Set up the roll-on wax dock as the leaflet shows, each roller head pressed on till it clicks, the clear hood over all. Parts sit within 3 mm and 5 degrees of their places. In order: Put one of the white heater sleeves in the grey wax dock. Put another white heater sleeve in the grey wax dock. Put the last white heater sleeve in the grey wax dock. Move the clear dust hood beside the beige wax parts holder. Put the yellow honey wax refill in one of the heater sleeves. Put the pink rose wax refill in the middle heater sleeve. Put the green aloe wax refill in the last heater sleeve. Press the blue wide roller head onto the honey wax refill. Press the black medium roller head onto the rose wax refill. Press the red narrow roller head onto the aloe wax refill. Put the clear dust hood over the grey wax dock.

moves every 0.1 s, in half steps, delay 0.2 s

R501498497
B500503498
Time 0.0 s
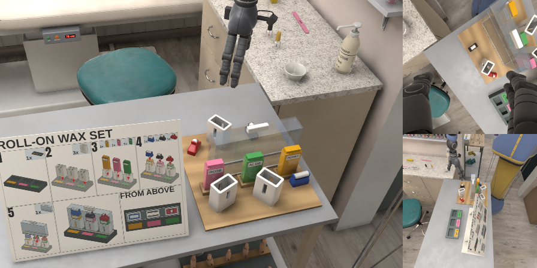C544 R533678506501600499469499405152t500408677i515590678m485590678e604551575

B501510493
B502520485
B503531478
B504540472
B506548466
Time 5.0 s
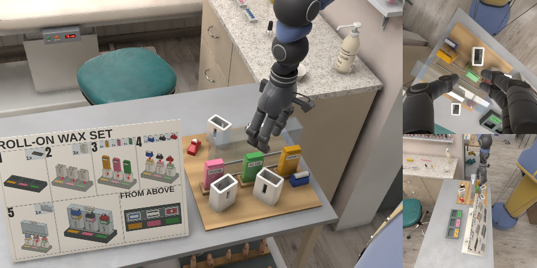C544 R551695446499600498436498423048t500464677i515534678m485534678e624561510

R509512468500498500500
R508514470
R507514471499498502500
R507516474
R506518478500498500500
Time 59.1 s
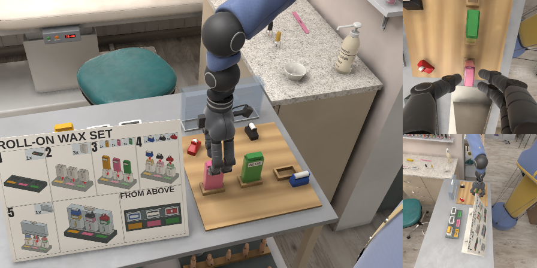C544 R518712442501600497528496404035t500471677i515528678m485528678e590577505

R500504497t500506498i500496499m500496499e500504500
R501500496t500502500i500498500m500498500
Rt500506498i500496499m500497499
Rt500516495i500488497m500488497
Rt500525489i500480493m500481493
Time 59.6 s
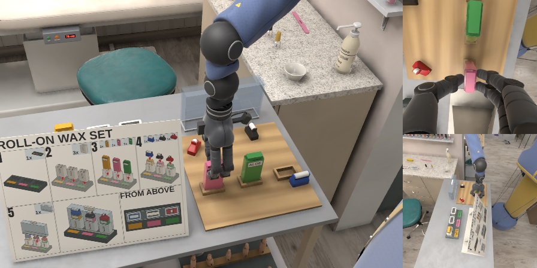C544 R518715442501600497528496404024t500477676i515523678m485523678e589578505

Rt500526488i500479492m500479492
hold
hold
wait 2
R500492497
R500470497
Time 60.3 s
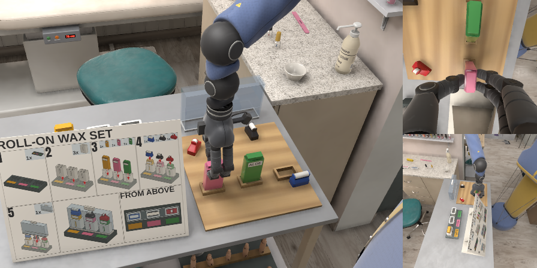C544 R518716442501600497528496404019t500480676i515521678m485521677e589578505

R500444497
R500410497
R500386494e523426498
R500374497e530414497
R498372496500502500500e534418495
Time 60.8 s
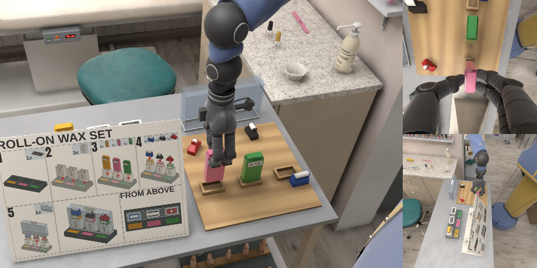C544 R518698442501600497528497404019t500480676i515521678m485521677e593566505

R500370497e533422492
R498370496e529424488
R497370497e532422485
R494370498e529426482
R475378505e516434479
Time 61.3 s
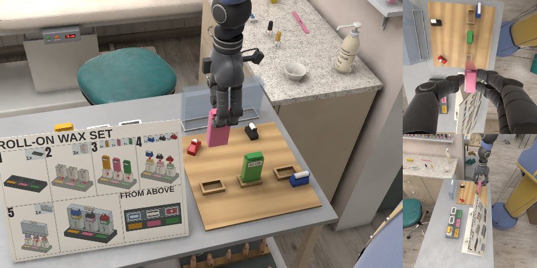C544 R517660442500600497527497404019t500480676i515521678m485521677e602544502

R450396515e494434471
R418442527e458426453
R393490534e431434445
R386526539e416482459
R389544539e416524477
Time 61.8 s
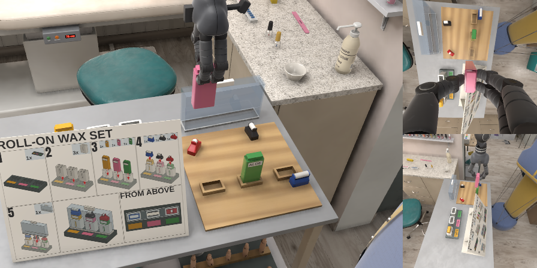C544 R501644448501600496527496404019t500480676i515521678m485521677e595524491

R395554538t500524489i500479491e414544483
R396554540e414548480
R396554537e412550476
R393554534e409560474
R396552534503498503500e412570474
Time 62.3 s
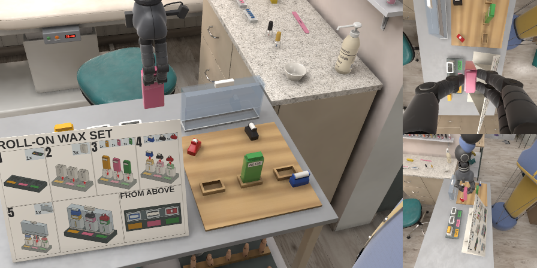C544 R472658460502600496527495404019t500480676i515521677m485521677e571533484

R399554534e413568466
R400556535
R405558534
R425568525
R450576515
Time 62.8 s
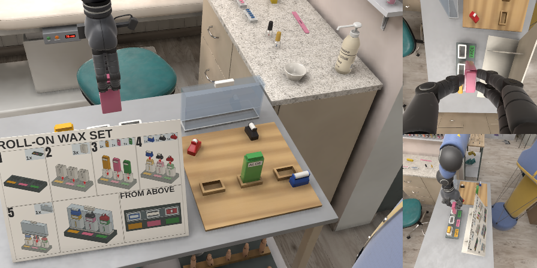C544 R444673470502600496528496404019t500480676i515521677m485521677e547549473

R476568506
R494554500
R503532497
R503510497
hold
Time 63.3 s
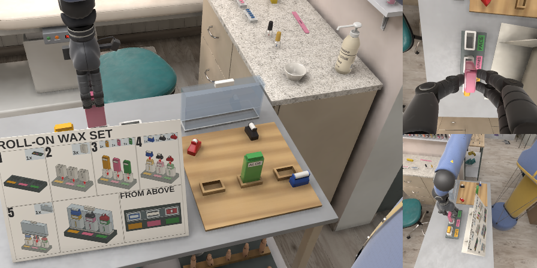C544 R437689473501600497528497404019t500480676i515521677m485521677e539562470

hold
hold
hold
R503510500496500499500
R503520503494498498500
R502524501e485522490
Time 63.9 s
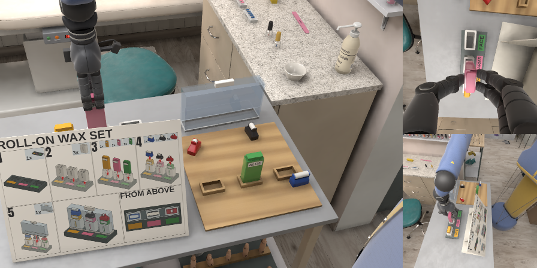C544 R437690473501600496528496404019t500480676i515521677m485521677e539563471

R500520497
R500528497500500500500
R501538498
R503552497
R501564496
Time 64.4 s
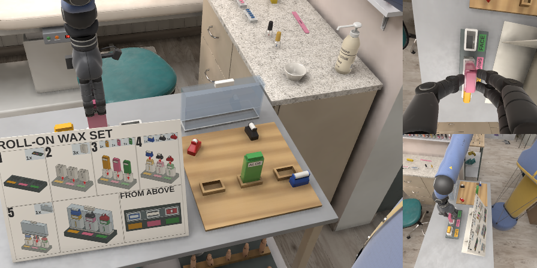C544 R437697474502600494529494405019t500480676i515520677m485521677e538568470

R501564496
R501554496
R501542496
R501532496t500523490m500479492
R503518497
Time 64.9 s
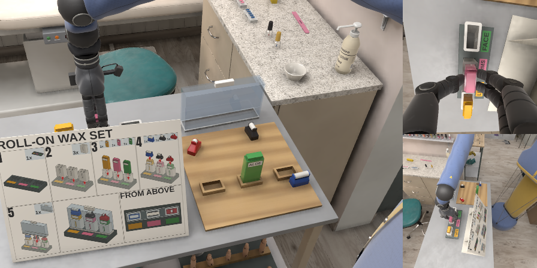C544 R437711474502600494529493405019t500480676i515521677m485521677e535577469

R503512497t500525489i500480493m500480493
hold
hold
R501506496t500513495i500490497m500490497
R501502496t500499500i500499500m500499500
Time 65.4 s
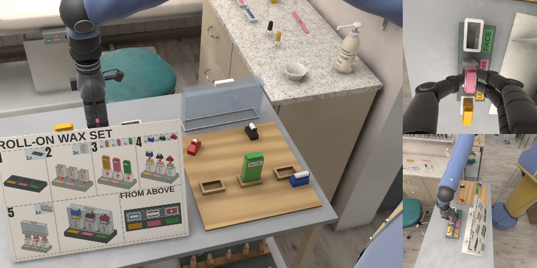C544 R437712474502600494529494405019t500480675i515521677m485521677e535578469

R501500496t500498500i500501500m500501500
Rt500497500i500502500m500502500
R501500496t500497500i500503500m500503500
R501494496m500503500
R501470496i500502500
R503442497t500497500
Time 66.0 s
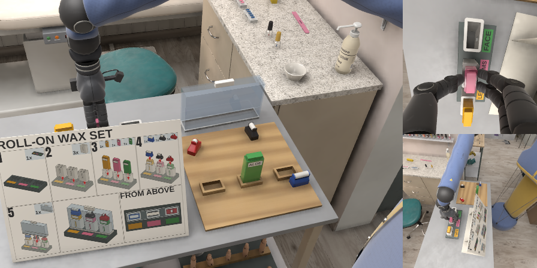C544 R437712474502600494529494405026t500476676i515524678m485524678e536578469

R503412497i500501500m500501500e505444497
R508392494i500501500
R523382491t500498501i500501500m500501500
R545386488
R571406482i500501500
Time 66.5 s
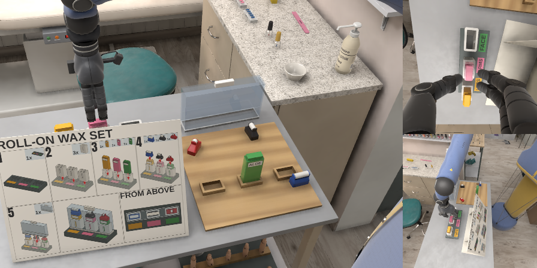C544 R438692473501600494529494405031t500473676i515526678m485526678e542561472

R596428478t500499500i500502500m500501500
R611456472e587456552
R620474469i500501500
R623484469500500497500
R623488469501502498500
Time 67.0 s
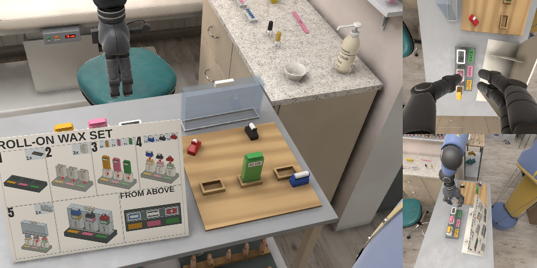C544 R462672468501600495529495404034t500471677i515528678m485527678e565545486

R623490469e591486542
R623490469e588486536
R623490469e592488535
R623488469500500497500
R624490470
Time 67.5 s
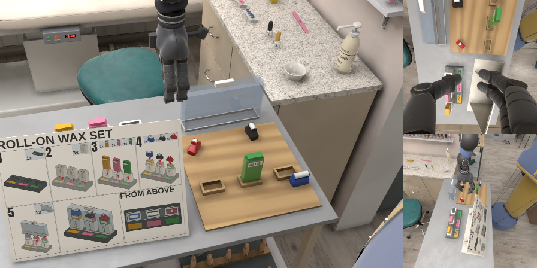C544 R495669460500600496528496404034t500471676i515528678m485527678e592540497

R623492469e592498525
R618502471e589502522
R613516471500500497500e579514521
R598542476e560534523
R577564479e538548523
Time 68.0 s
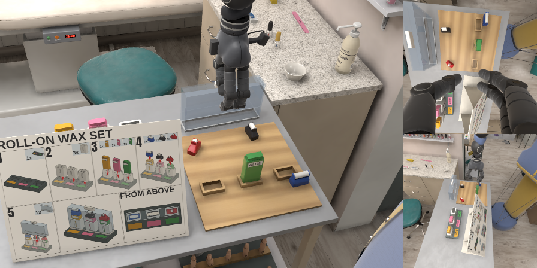C544 R528668453500600496528496404034t500471676i515528678m485527678e616539503

R550582485e514556520
R528588490e497562519
R511588494500500500500e487566515
R504584495e484562512
R503570497
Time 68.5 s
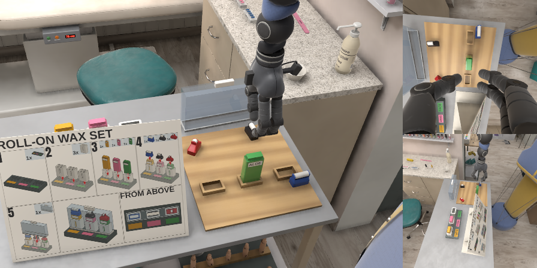C544 R543688449501600496528496404034t500471676i515528678m485527678e618553508

R503552497502500501500
R501526498
R500506497
hold
hold
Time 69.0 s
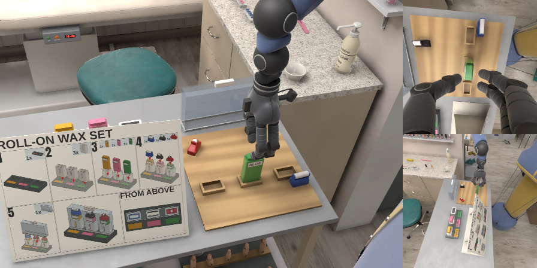C544 R544703449501600497528496404034t500471676i515528678m485528678e615562509

hold
R501514498
R503532500
R503540500e506548508
R501540498e511560509
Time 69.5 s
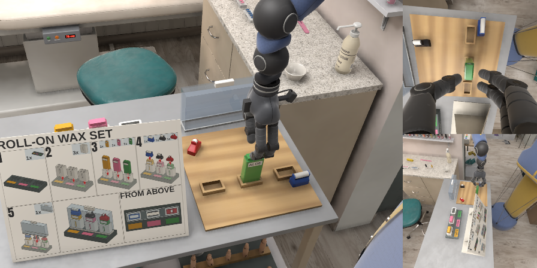C544 R544705449501600497528497404034t500471676i515528678m485527678e614565510

R500536497e513556509
R501530496t500504500i500496500m500496500e505540504
R500514497t500511500i500489500m500489500e502514501
R501504496t500506498i500496499m500496499e504506501
Rt500502500i500498500m500498500
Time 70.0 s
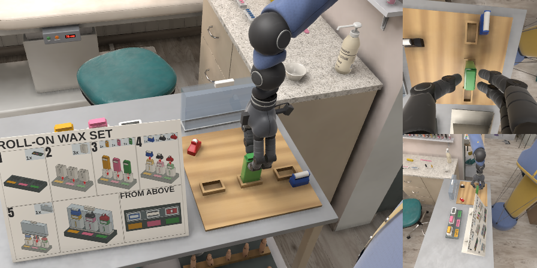C544 R544715449501600497528496404031t500473676i515526678m485526678e614575511

Rt500505498i500496499m500496499
Rt500515495i500488497m500488497
R500494497t500525490i500481493m500481493
R500470497t500526488i500480492m500480492
R497440497m500480492
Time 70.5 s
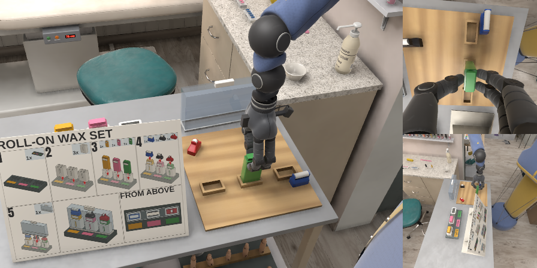C544 R544715449501600497528497404020t500479676i515521678m485521678e615575511

R490408499t500525489i500480492
R478388504t500524489e514426491
R450390512e492424485
R423404521e475438483
R400430530e452462482
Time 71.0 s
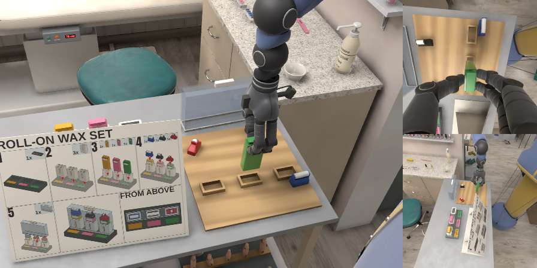C544 R540694451500600497528497404019t500480676i515521678m485521678e617559509

R386454536e435476480
R378474540e425488480
R379484538e423496478
R381484537e419500474
R382484538e419500472
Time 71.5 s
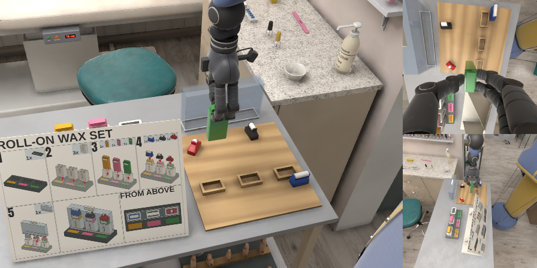C544 R511681461502600496528496404019t500479676i515521678m485521678e598552503

R379484538e414504468
R379486538502500501500e411506462
R376488538e408508457
R383492536
R404516531
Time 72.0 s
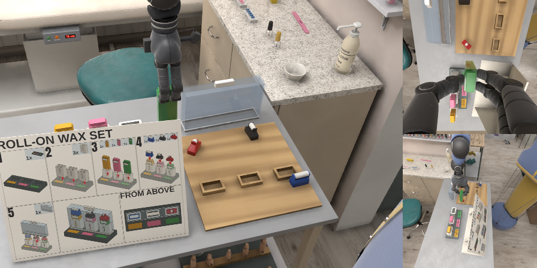C544 R478678472502600496528495404019t500479676i515521678m485521678e574552493

R431542522
R464554511
R490548502
R503530500
hold
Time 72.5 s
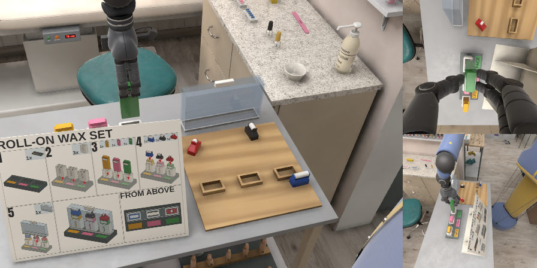C544 R458687479502600496528496404019t500480676i515521678m485521678e559561487

hold
hold
R500510497499498502500
R500522497497498500500
R501524498497498500500
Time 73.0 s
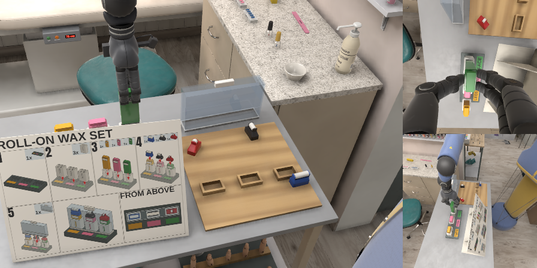C544 R459689479501600497528496404019t500480676i515521678m485521678e559563487

R500522497e490516496
R503528497
R501538496
R501556496
R501572498
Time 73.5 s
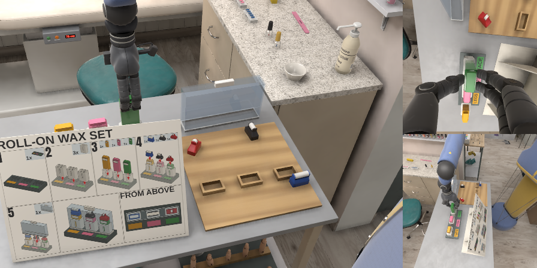C544 R459696480501600495530495405019t500480675i515521677m485521677e558567487

R501570498
R503560497
R503548497t500523490i500479492m500479491
R502538494
R501526496
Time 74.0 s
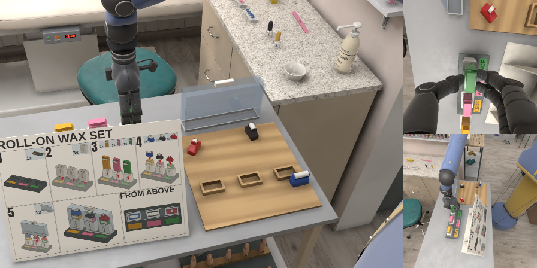C544 R458709480501600495529495405019t500480675i515521677m485521677e556576487

hold
Rt500524489i500480493m500480493
R501512496
Rt500519492i500485495m500485495
R501506496t500506498i500495499m500495499
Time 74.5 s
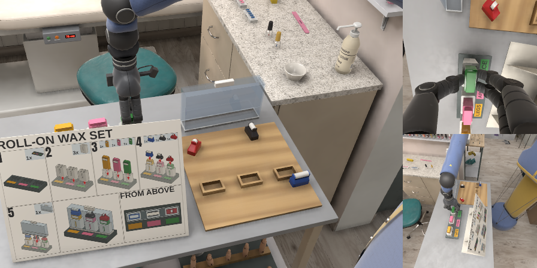C544 R459712480501600495529495405019t500480675i515521677m485521677e556577487

R501500496t500499500i500501500m500501500
Rt500498500i500502500m500502500
Rt500497500i500503500m500503500
Rt500497500
R501492496i500502500
R501470496t500498500m500501500e500482497
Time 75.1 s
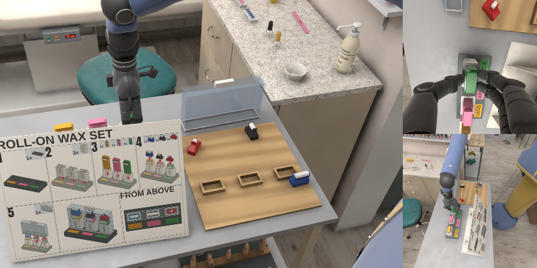C544 R458712480501600495530495405026t500476675i515524678m485524678e556577487

R504446495t500497500m500502500
R522424493t500497501i500501500
R546420487t500501501i500498500m500498500
R579450479t500505499i500496499m500495499
R607488471t500502500i500498500m500498500e578484544
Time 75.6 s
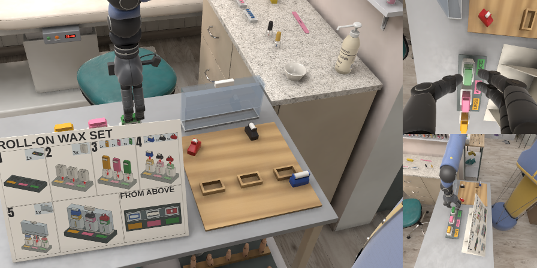C544 R463698478500600495529495405031t500473676i515526678m485526678e563567490

R618512470498498499500t500507498i500495499m500495499e581496544
R617516469t500514495i500489497m500489497
R618520468500498497500t500502500i500499500m500498500
R620518466t500494502i500503501m500504501
R620516466e580508530
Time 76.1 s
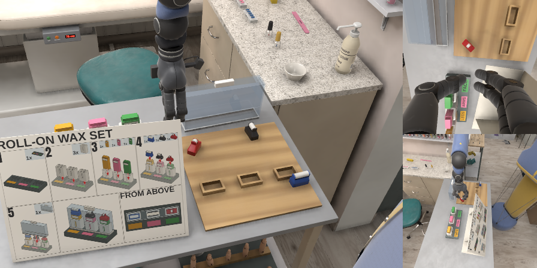C544 R497700470500600496531496405012t500483674i515518676m485517676e586564502

R618516468e583504527
R617514469t500498501i500502501e582510524
R618516468500498497500e585514524
R617516469e585514521
R618518468e588516518
